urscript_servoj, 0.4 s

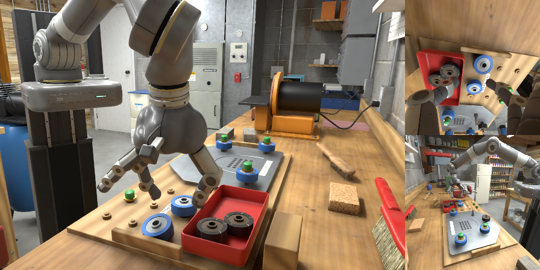R joints -13 60 -27 63 7 89 101, 717 29 1002, -17 16 -97, -80 -59 5, 60, tips 0 -42 176, 30 125 157, 0 40 178, -30 125 157. Torso joints 871. Camera 1115 -222 1234, -76 59 -26, 61 79 1
servoj([-0.2205, 1.0429, -0.4688, 1.1061, 0.1155, 1.5487, 1.7607])
rq_move(155)
set_thumb([0.000, -0.042, 0.176])
set_index([0.030, 0.125, 0.157])
set_middle([0.000, 0.040, 0.178])
set_ring([-0.030, 0.125, 0.157])
set_torso([0.871])

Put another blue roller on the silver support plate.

servoj([-0.1734, 0.9685, -0.4830, 1.3093, 0.3367, 1.3842, 1.9636])
set_thumb([0.000, -0.043, 0.176])
set_index([0.030, 0.124, 0.157])
set_ring([-0.030, 0.124, 0.157])
